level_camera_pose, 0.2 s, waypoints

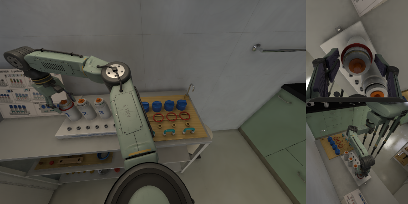R -473 398 381, 0 100 0, 42 0 91, 76. Base. Head -5 45. Camera 547, 0 71 71, 100 0 0
R382600345500600500542500591076 B500500500 E500500

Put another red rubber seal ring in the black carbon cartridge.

R382596345500600500542500591076
